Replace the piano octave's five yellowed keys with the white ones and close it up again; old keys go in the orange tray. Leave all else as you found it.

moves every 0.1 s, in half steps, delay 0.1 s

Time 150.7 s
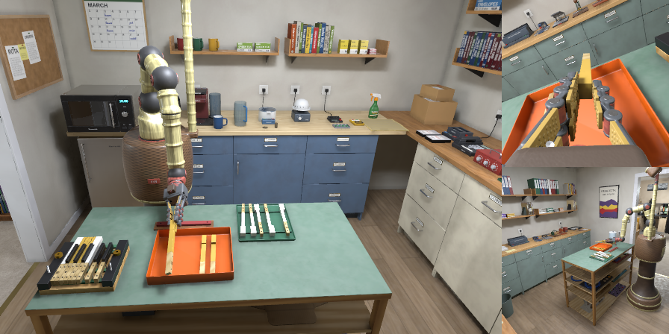C525 R435685512514526404403524492017e415565598

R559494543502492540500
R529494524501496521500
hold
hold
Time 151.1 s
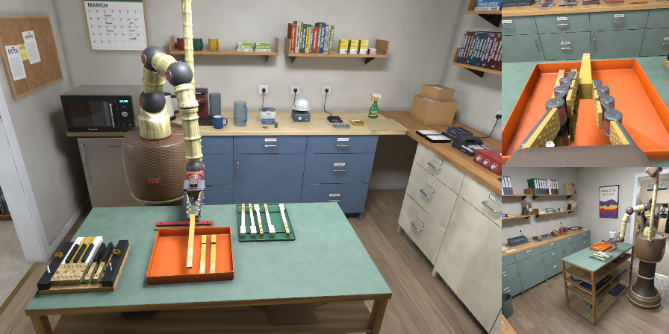C525 R446684519511530405401500489017e422563603

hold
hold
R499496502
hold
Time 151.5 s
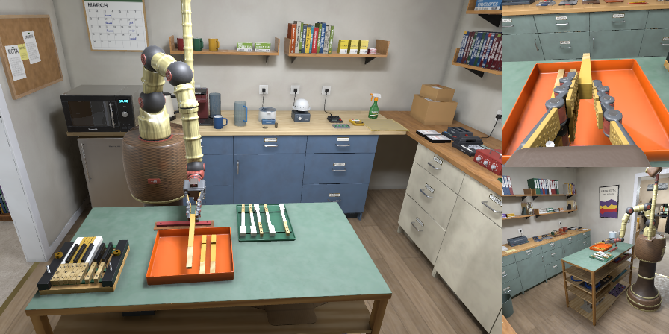C525 R446684518511530405401500489017e422563603

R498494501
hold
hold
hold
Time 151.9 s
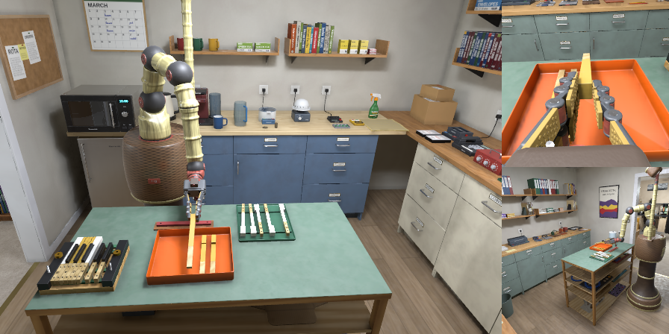C525 R446684518511530405401500489017e422562603

hold
R498514501
R496534499502500501500
R496554501510500503500
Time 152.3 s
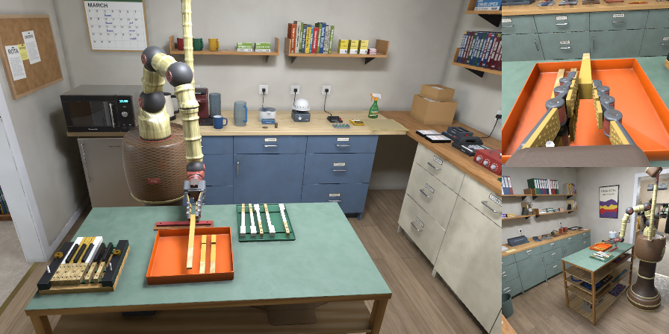C525 R446688518511530405401500489017e423566601

R498560499522500502500
R497558503538500504500
R495550503552500506500
R495540503562500506500
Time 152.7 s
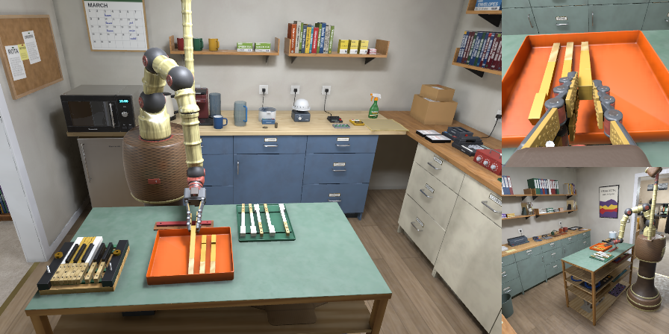C525 R446700518509551414401499489018e422564598

R497532503564500507500
R499524502557500505500
R499518502545500504512
R499510502528500503500
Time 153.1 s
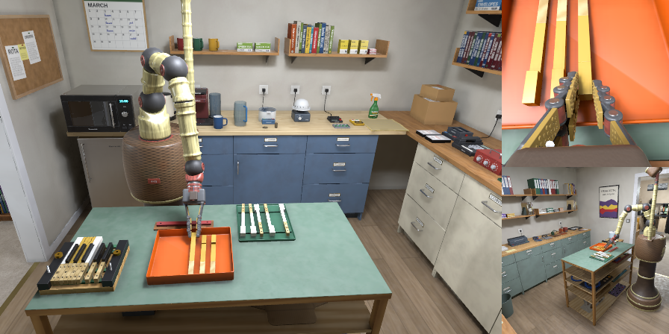C525 R446706518507579438401500489017e418555593

R498500501512500501500
R497498503
hold
hold
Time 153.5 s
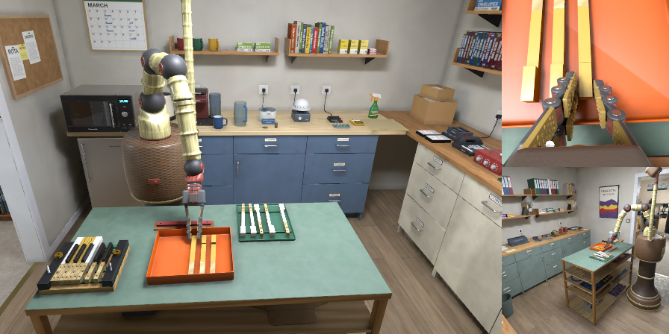C525 R446707518506582443401500489030e418554591

hold
R498496501
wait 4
R495496503
hold
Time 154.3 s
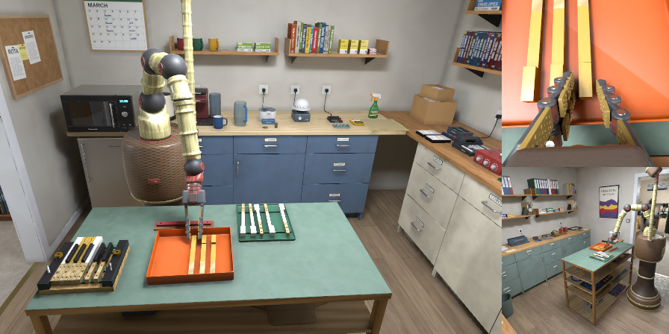C525 R446707518506582443401500489030e418554591

hold
hold
R498478506496500499500
R497456510490500497500
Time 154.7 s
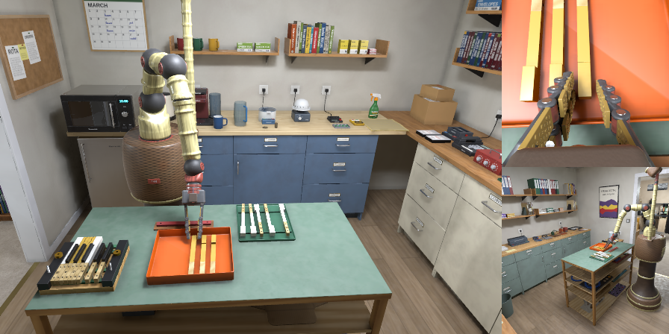C525 R445706518506581442401500489030e418553592

R489436510486502496500
R476432504483506493500
R450438485481514487500
R424454467481522478500
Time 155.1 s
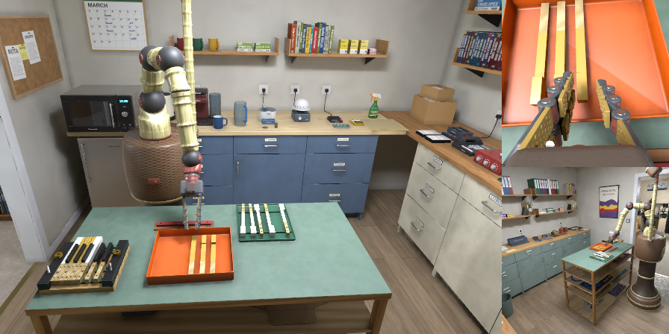C525 R441693518508574433400504493030e412546599

R396468449481528470500
R379478443481532464500
R367484448482534458500
R364482458481534456500
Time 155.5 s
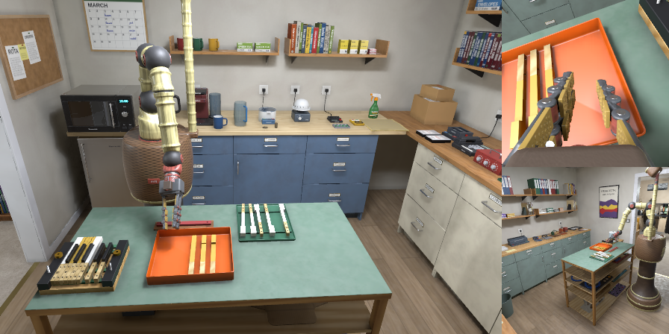C525 R418689507509563423405529512030e396549598

R361482471479532453500
R360482481478532451500
R358486495479532447500
R358488505478530442500
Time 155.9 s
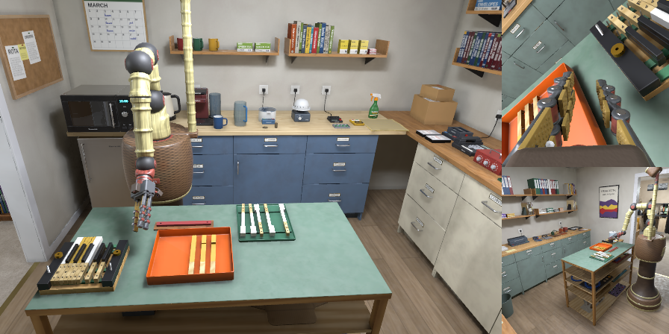C525 R390686502511548413425562524030e379554596

R360496521477528438500
R363500534478526436500
R371512550478524434500
R381522557478520436500
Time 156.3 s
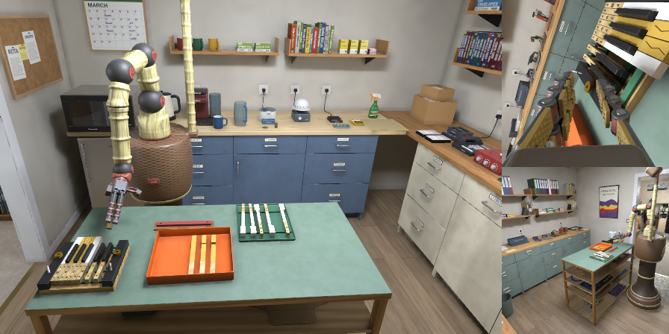C525 R362686508512529405464591523030e358564595

R406542556480516445500
R431554542482512458500
R461562523486508474500
R482560506489504487500
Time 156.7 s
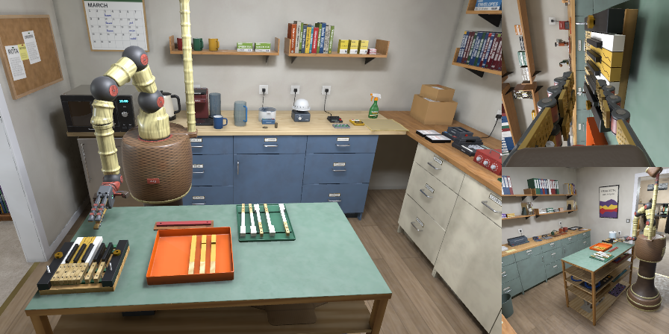C525 R347697517512513402496599513030e342584594

R497550497493502496500e481572456
R501536496494502498500
R503518497
R502504501
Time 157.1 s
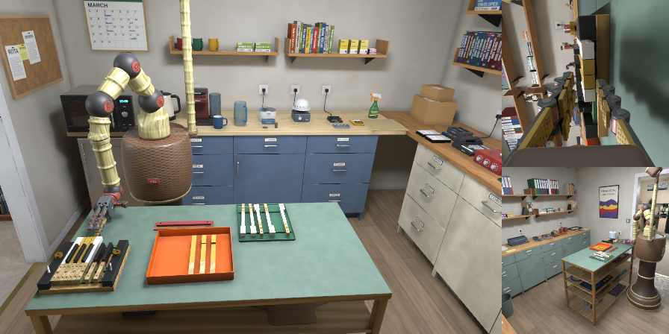C525 R346705516511509401499600509030e340596588

hold
hold
hold
hold
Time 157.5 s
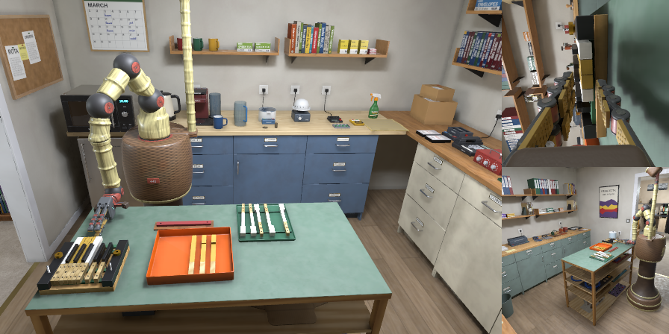C525 R346705516511509401499600509030e340595588

R502498499
R504496499
R504496501
hold
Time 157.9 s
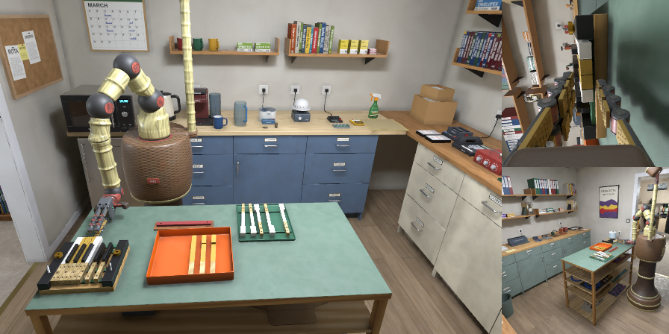C525 R346705515511509401499600509030e340595588

hold
R503498497
R503500488
R503500480
R504498476
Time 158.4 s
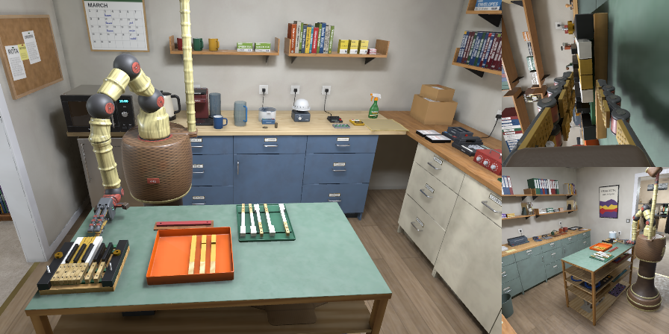C525 R347706514511509401499600509030e341596586

R506498477
R506498477
R503498480
R502496486500500500481
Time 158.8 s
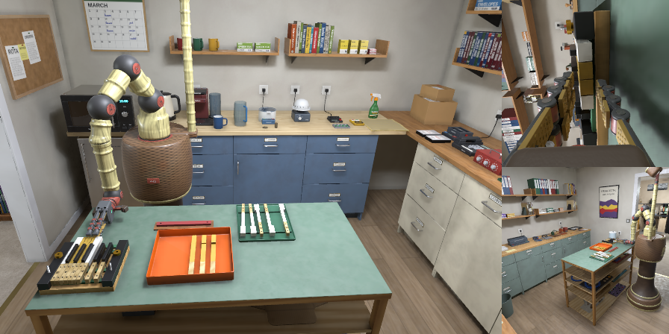C525 R348706508511509401499600509030e343596584

R502496494
R502496499
hold
hold
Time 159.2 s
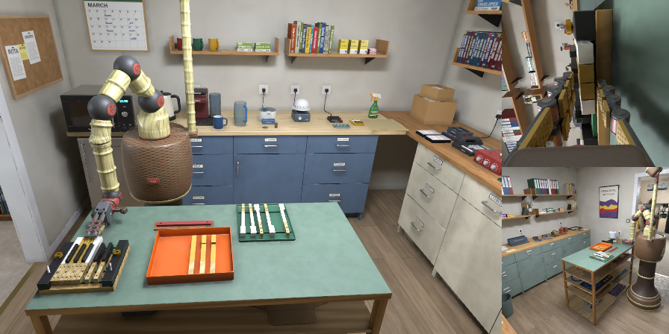C525 R348706506511509401499600509028e343596584

hold
hold
hold
hold
